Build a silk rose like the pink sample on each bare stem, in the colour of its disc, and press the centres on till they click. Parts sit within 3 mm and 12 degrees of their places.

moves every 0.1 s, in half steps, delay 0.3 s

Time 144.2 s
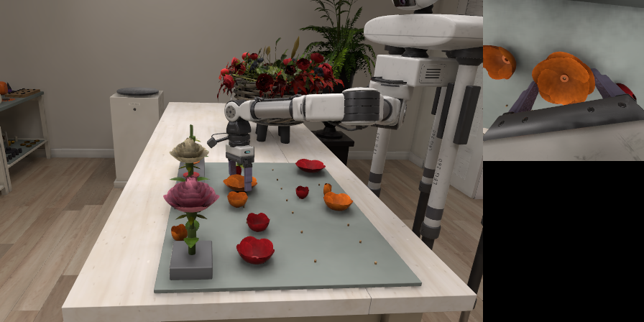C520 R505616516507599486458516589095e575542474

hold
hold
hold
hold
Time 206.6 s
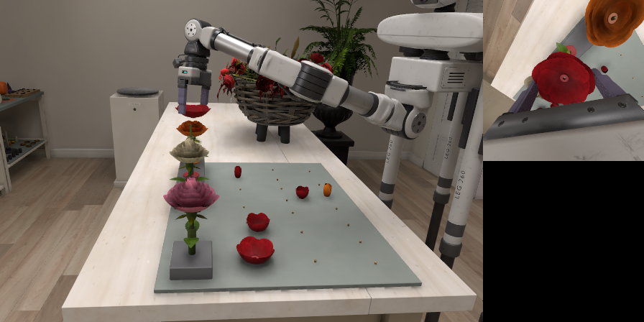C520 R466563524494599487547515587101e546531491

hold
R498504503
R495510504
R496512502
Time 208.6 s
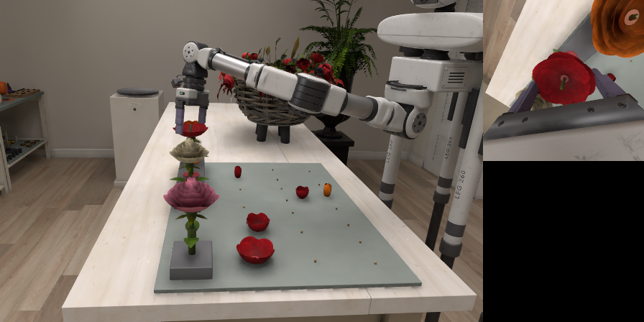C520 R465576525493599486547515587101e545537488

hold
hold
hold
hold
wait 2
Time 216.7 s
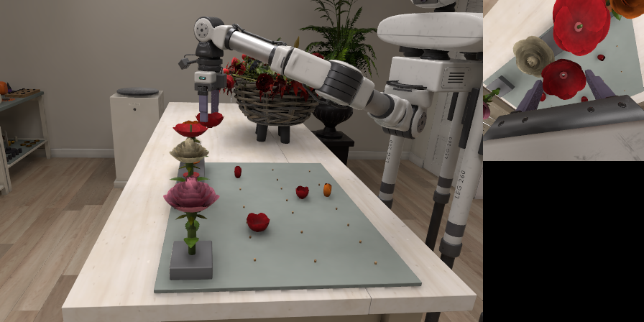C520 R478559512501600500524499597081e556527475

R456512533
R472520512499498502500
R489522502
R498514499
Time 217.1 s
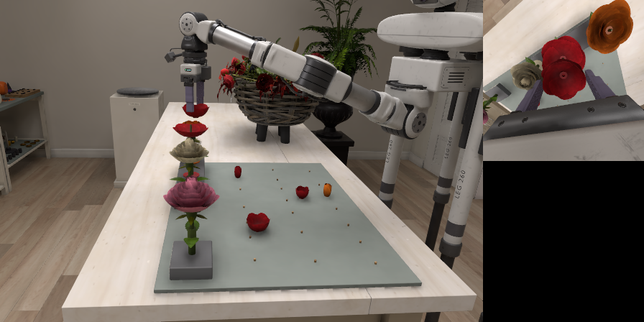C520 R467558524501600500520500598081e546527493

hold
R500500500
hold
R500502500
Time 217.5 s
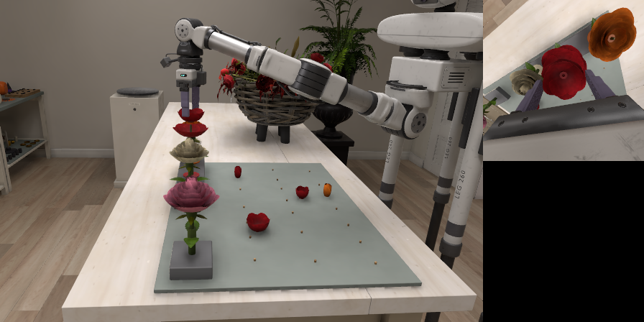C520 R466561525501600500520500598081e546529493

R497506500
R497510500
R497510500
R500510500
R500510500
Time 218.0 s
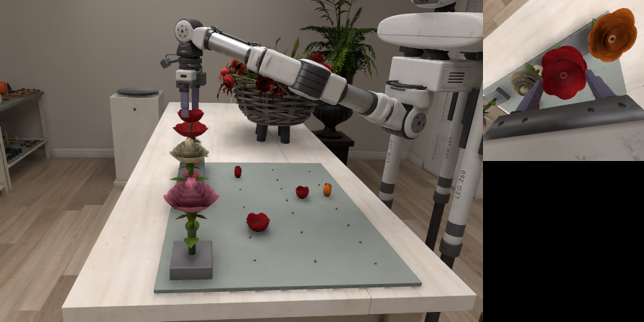C520 R465562525501600500520500598081e545530493

R500510500
R500516500
R500524500
R500528500
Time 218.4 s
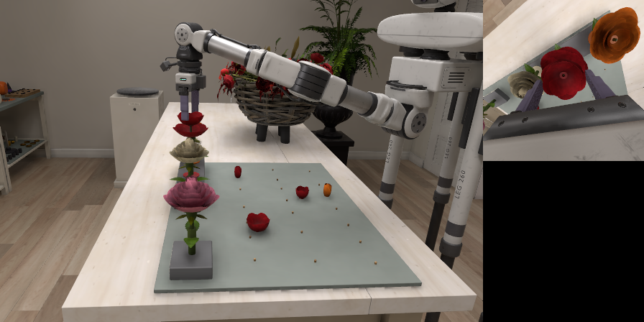C520 R465564525501600500520500598081e545531492

R500526500
R500518500
R500510500
hold
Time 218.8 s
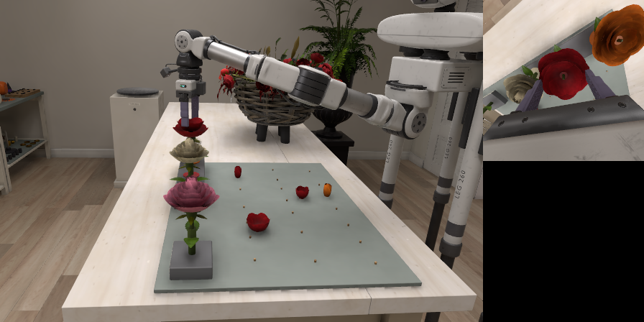C520 R465569525501600500520500598081e545533490

hold
hold
R500500500500500500508
hold
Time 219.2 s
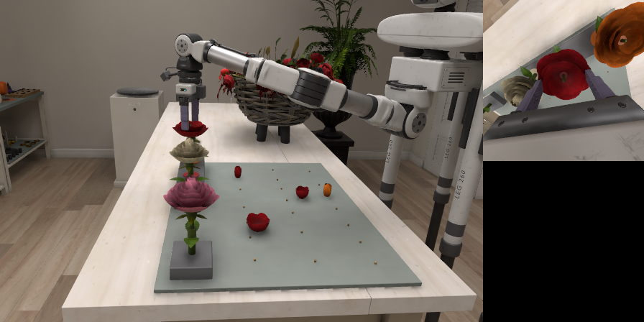C520 R465571525501600500520500598081e545534489

hold
hold
hold
hold
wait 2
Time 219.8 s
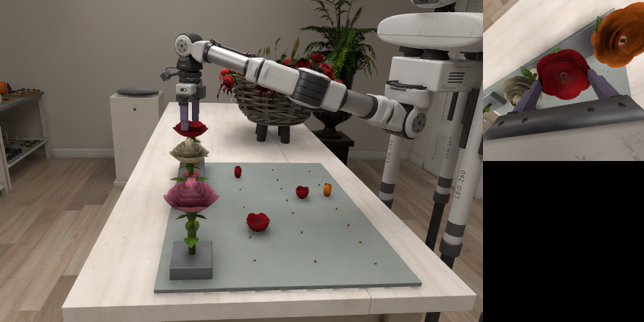C520 R465571525501600500520500598089e545534489

R500482500e506484505
R502464497500500500479
R514458481
R528468461
R544488436500502500500
R555506421e553500407
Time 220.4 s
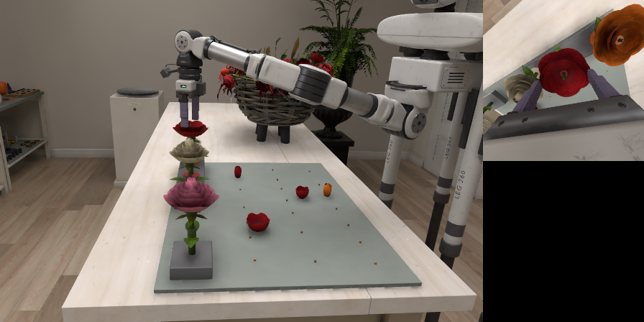C520 R466565523500600500520500598085e547530490

R560522415e559506405
R560530415501502498500e563512410
R558538416e563520417
R558542416e567522422
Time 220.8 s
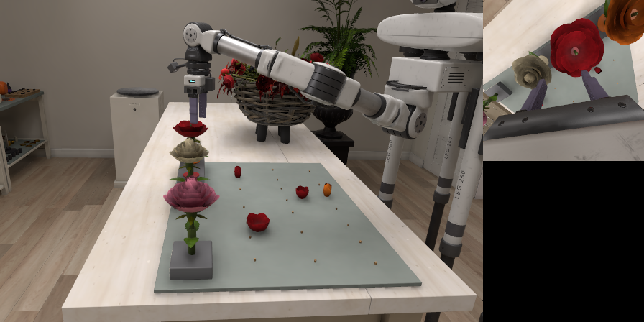C520 R476564510500600500521500598068e557530472

R559544419500502500500e569524429
R558546421e569526436
R556548420e570530442
R556552420e568530448
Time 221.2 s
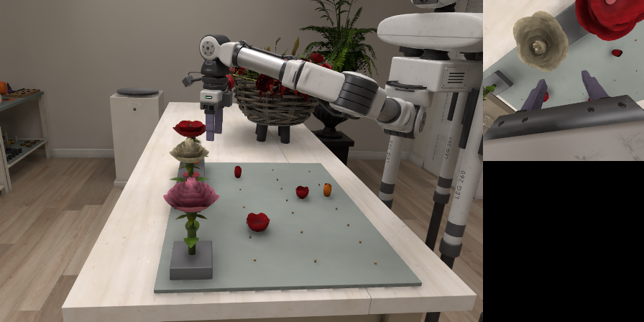C520 R489573492500600500521500598068e571535455

R555554421501502498500e569532453
R555556424e569532459
R553560427500502500500e568530465
R551562430
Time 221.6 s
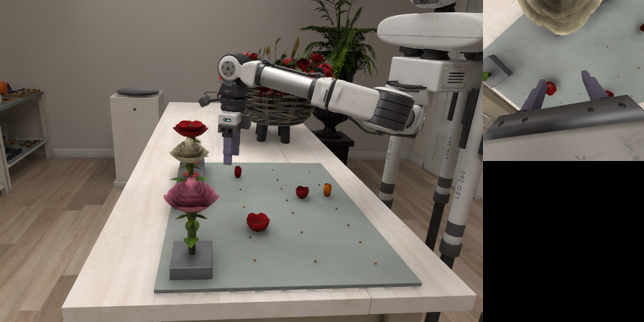C520 R501584475500600500522500597068e587541443

R544562440
R533560452
R519550474498502499500
R507538490
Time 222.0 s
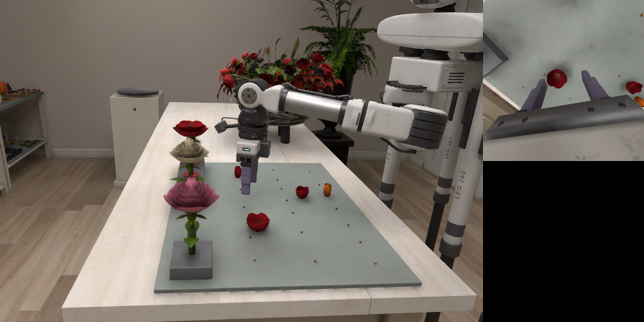C520 R513598458500600501524499597068e601549437

R501520498
R500506500
hold
hold
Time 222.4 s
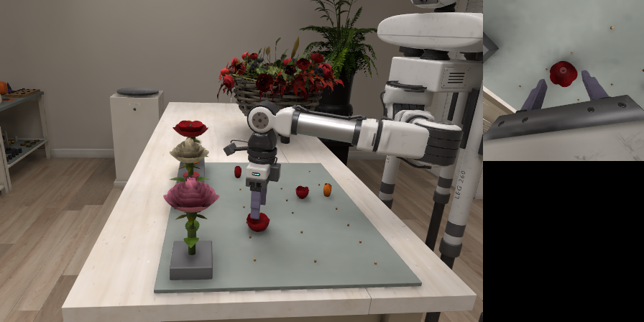C520 R516607455500600500524500597068e604554435

R500508500
R501516498
R501522498e500504500
R500524500
R499516502
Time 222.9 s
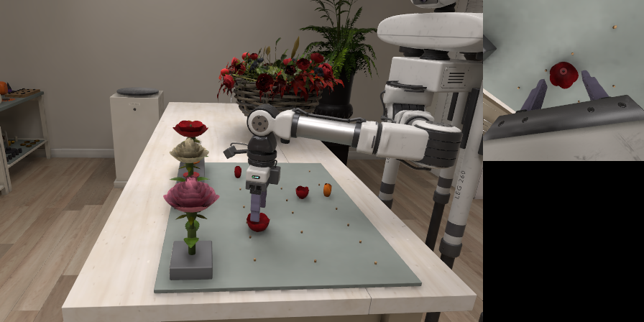C520 R516608455500600500524500597068e604555435

R500508500
hold
hold
R500500500500500500490
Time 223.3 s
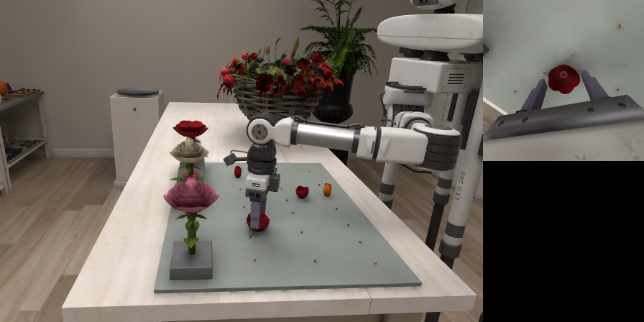C520 R516612454500600500524500597068e604556435

hold
hold
hold
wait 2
R500500500500500500497
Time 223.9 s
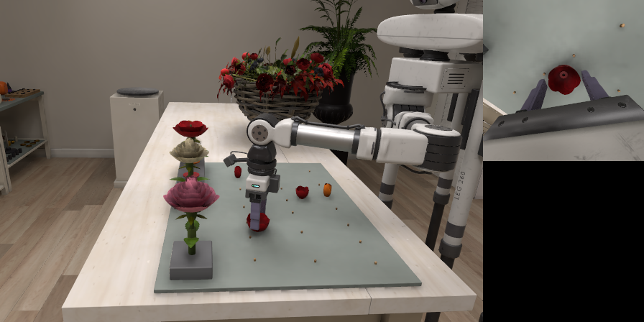C520 R516612454500600500524500597060e604556435

hold
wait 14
R500482500
R499462502
R492440511
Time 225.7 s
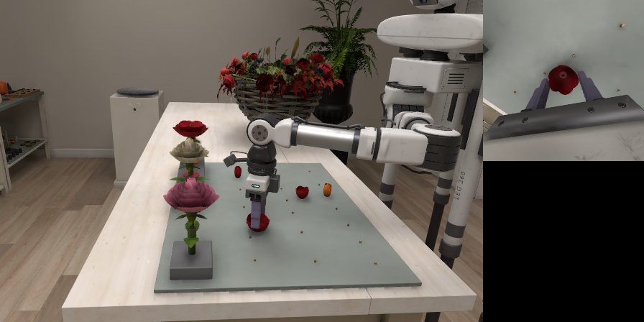C520 R516612454500600500524500597056e604556435

R484424523500498500500e477458511
R473416537e467454515
R465418548e455456521
R459426559e446458527
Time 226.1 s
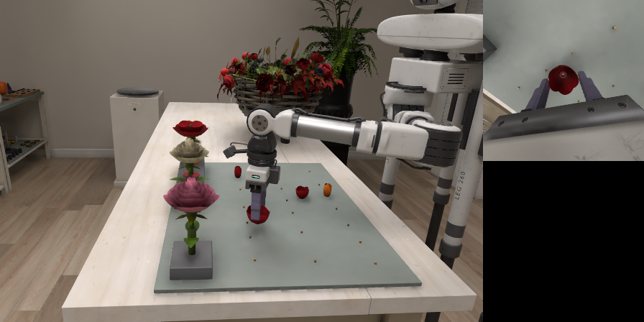C520 R514600457500600500524500597056e602550436

R454430563500498500500e439462532
R451434568e436464537
R451440571e434464543
R449444574500498500500e435466549
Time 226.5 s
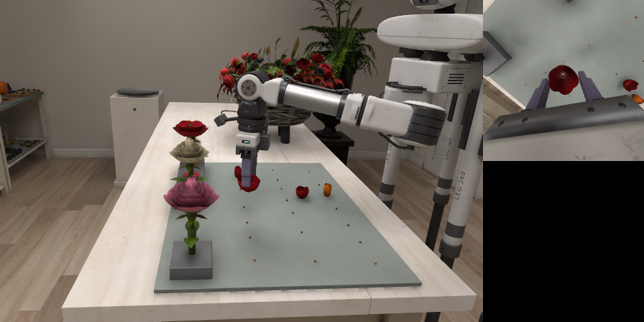C520 R505583468500600500523500597056e590541442

R447448576e434470553
R445450576e432472559
R445454576e434474563
R445458579500498500500e438476568
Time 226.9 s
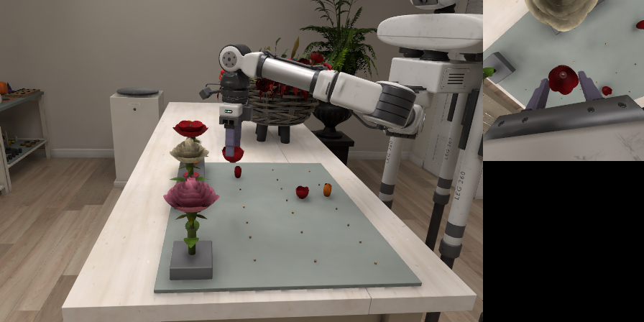C520 R494571484501600500522500598056e576533452

R445460579e437480576
R442462579e440484582
R441468581500498503500e441486588
R444474580e444486593
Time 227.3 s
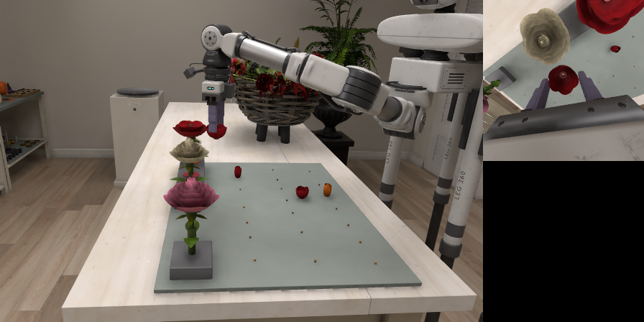C520 R482561501501600500521500598056e562528467

R446480577
R456494564
R467510545
R481522523500498500500
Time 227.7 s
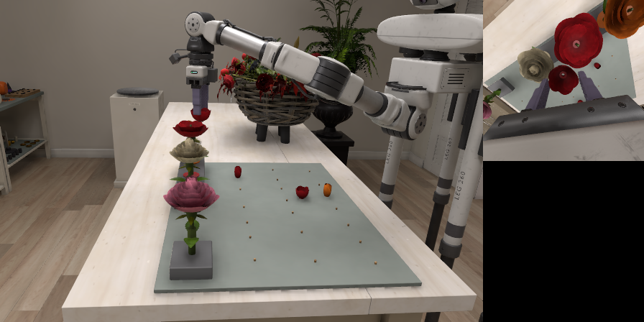C520 R471556516501600500520500598056e550526487

R494526508
R500518500
hold
hold
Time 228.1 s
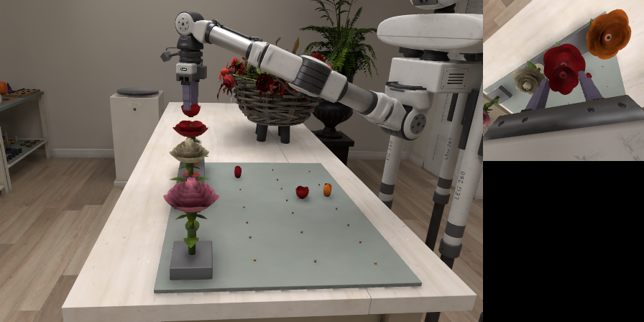C520 R465559525501600500519500598056e546528494

hold
R499508502
R499516502
R499516502
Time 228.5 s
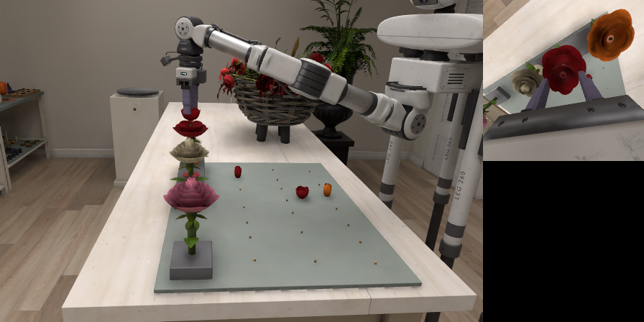C520 R466560525500600500519500598056e546529494

R500512500
R500508500
R500510500
R500520500
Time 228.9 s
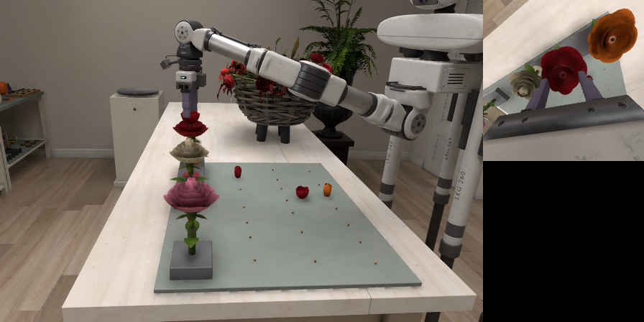C520 R465563525500600500519500598056e546530493

R500528500e503506490
R500522500
R501510498
hold
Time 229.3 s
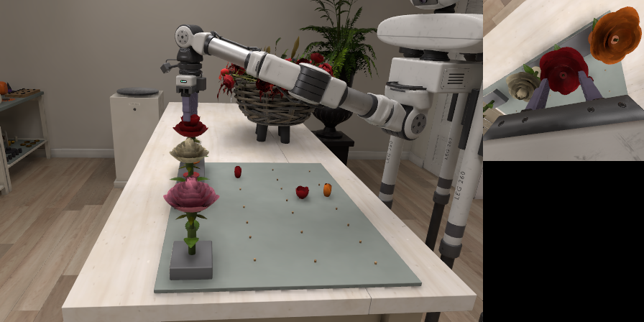C520 R465567525500600500519500598056e546532491

hold
hold
R500500500500500500509
hold
hold
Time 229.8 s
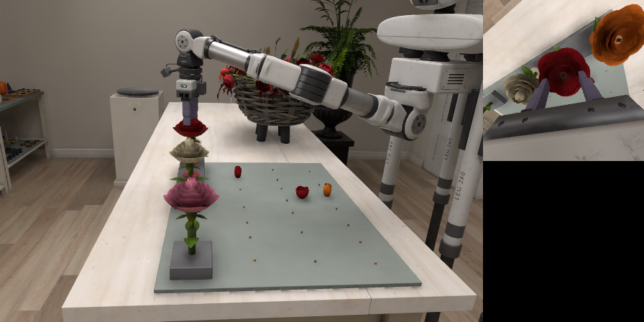C520 R465568525500600500519500598056e546532490

hold
hold
hold
R503486500500502500500e501486498
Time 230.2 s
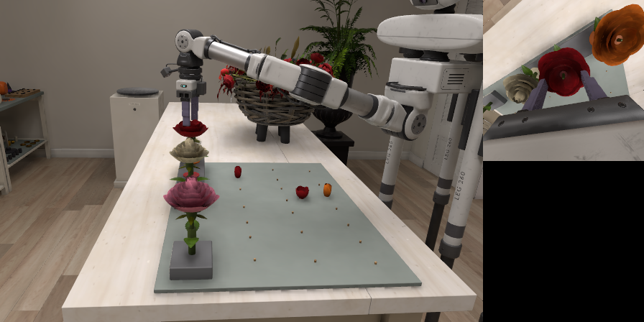C520 R465568525500600500519500598065e546532490

R511476498500502500483
R533480492500504500500
R557496487500508500500
R579508481500510500500
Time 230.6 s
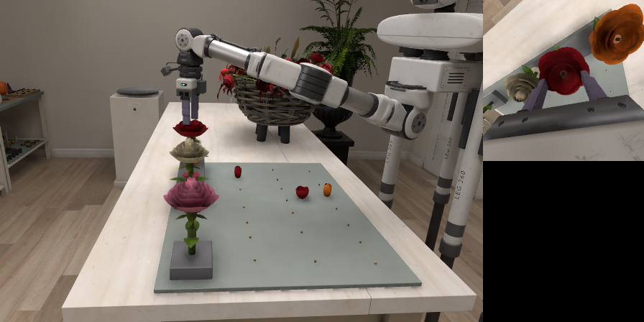C520 R467565524500600500521500598065e547530489

R594520477500512500500e554502408
R599530476501512498500e563504410
R601536477501512498500
R601538477501512498500
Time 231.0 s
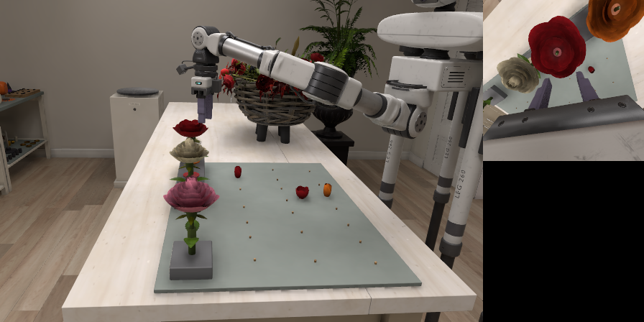C520 R482567521499600500527501596048e556530473

R599540476500514497500e561520433
R598542477500514497500e565518438
R598544477501512498500e567522442
R595546478501512498500e570524445
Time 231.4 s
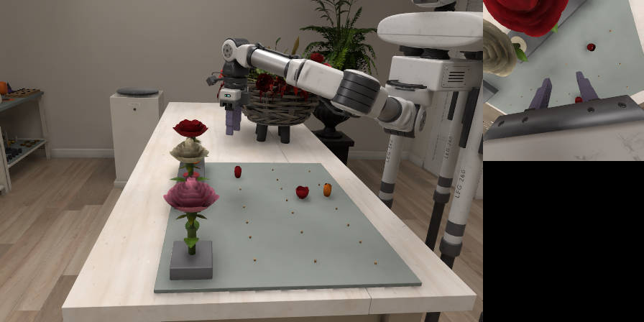C520 R506576515500600499537501593048e570533457

R595548478501512498500
R595550478501514498500
R593552478501514498500
R591556477500512497500
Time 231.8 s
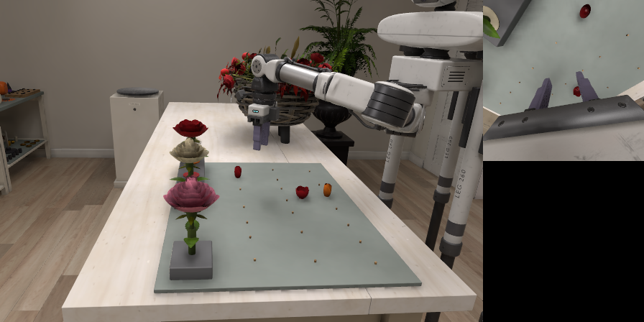C520 R524585511499600500544500590048e585538445

R587558479498512499500e575530468
R572556483500512500500
R557554487501510498500
R530546492
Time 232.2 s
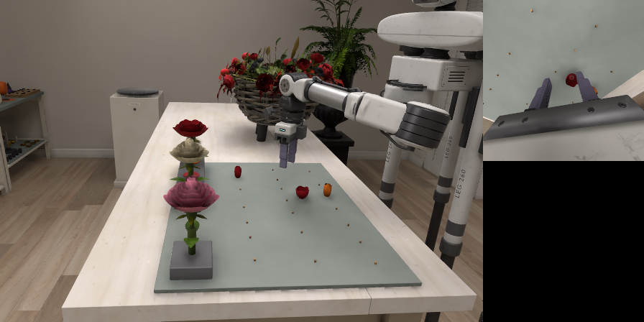C520 R543597506500600500553501585048e601546437

R511536498498502499500
R503520500
hold
hold
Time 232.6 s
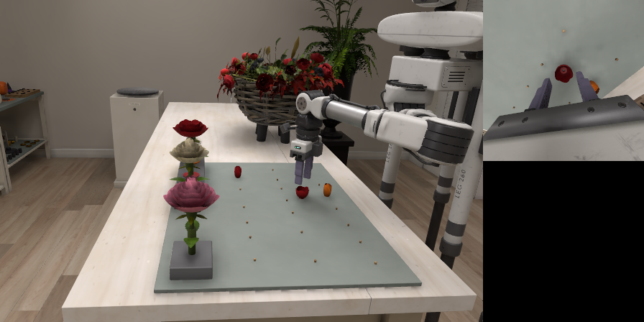C520 R551607505500600500557500582048e608552434

hold
R498508499
R498516499
R500522500
R502524501
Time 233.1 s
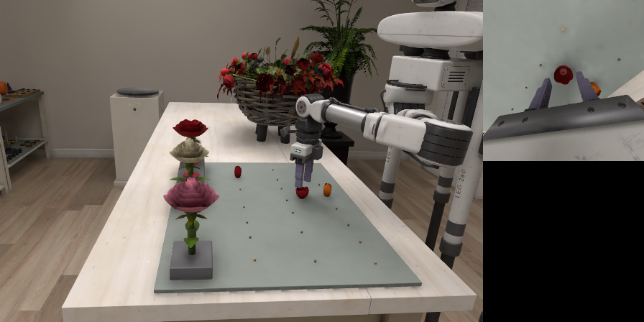C520 R551608505500600499557500582048e608552434

R500518500
R500508500
hold
hold
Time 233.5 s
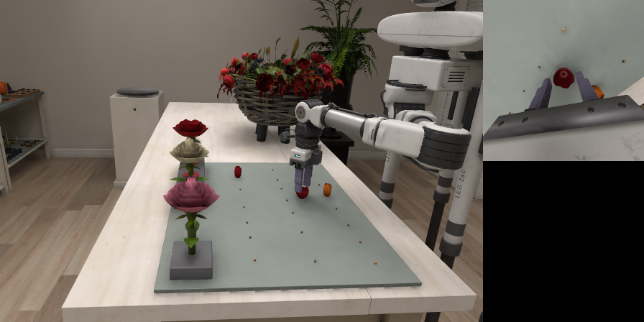C520 R551612505500600499557500582048e608555434

R500500500500500500489
hold
hold
hold
hold
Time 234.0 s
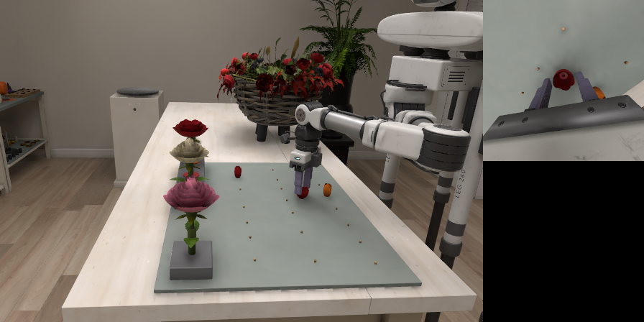C520 R551613505500600499557500582043e608555434

hold
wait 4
R498482499
R494462501502498501500e503476500
R482442504502494501500
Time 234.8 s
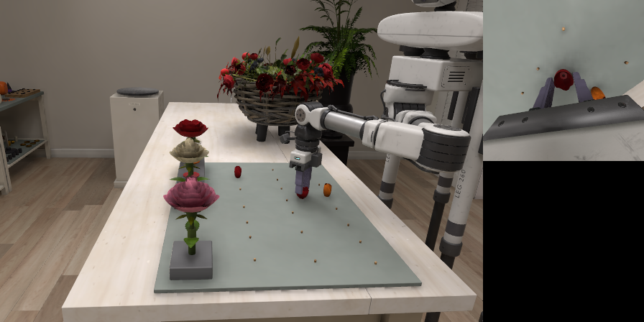C520 R551613505500600499557500582037e608555434

R464430509500492500500
R443426513498490499500
R430428518500488500500
R423430518500488500500e436454530
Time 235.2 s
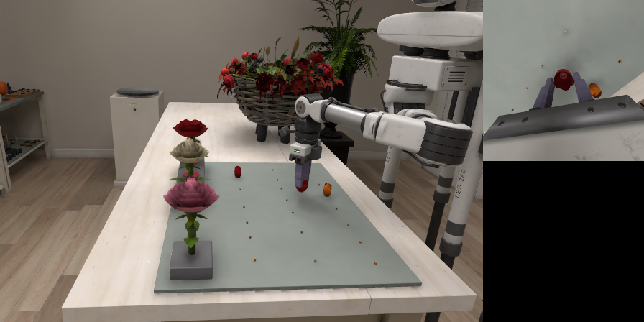C520 R547601505500600500554500584037e605549435

R420434518500490500500e435456535
R416438520500490500500e435460539
R413442521500488500500e434466543
R411444520500488500500e437468546
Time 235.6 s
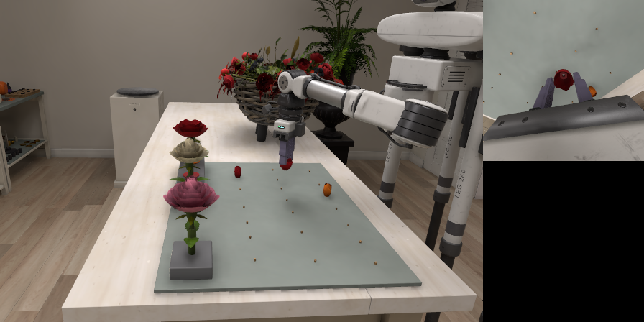C520 R533588509500600500547500588037e590539442

R413446521500488500500e439468550
R410450521499488502500e440470555
R409452520499488502500e439476560
R407452522499490502500e441478564
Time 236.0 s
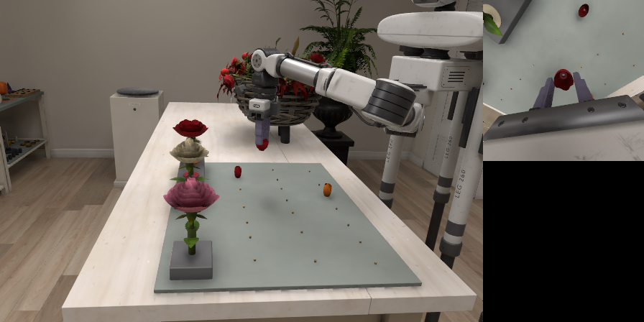C520 R512574514501600500539499592037e576532452

R407454522499490502500e442478569
R406458521499488502500e441482578
R406462521499488502500e443486585
R406468521499488502500e444490593
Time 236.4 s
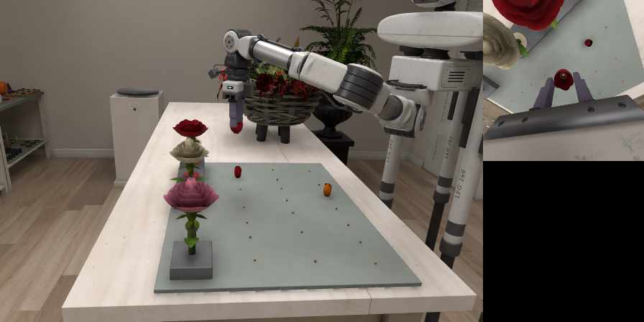C520 R495564518501600500532500595037e563527466

R410474521499490502500e448494598
R427488516499492502500e458500585
R445504512499494502500e473508564
R469520505499496502500
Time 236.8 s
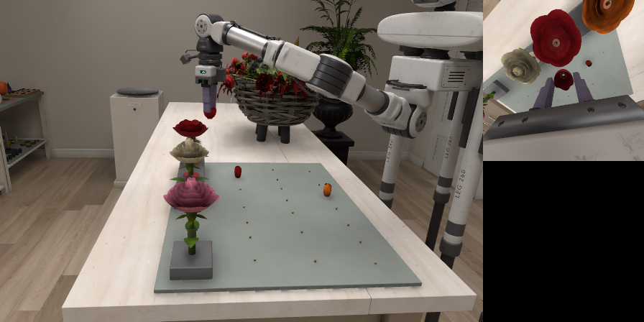C520 R473555523501600500523499597037e550525486

R488528499499498502500
R497518498
hold
hold
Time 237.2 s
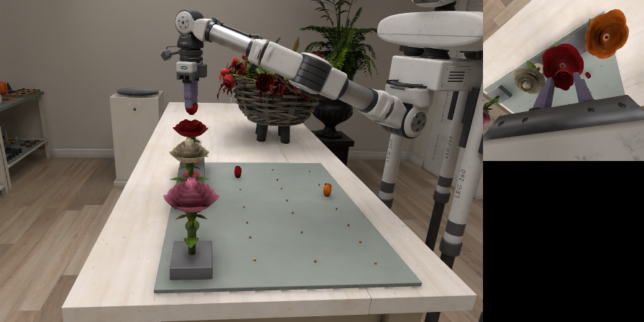C520 R465558525501600500520500598037e546527494

R500518500
R500530500
R500528500
R500514500
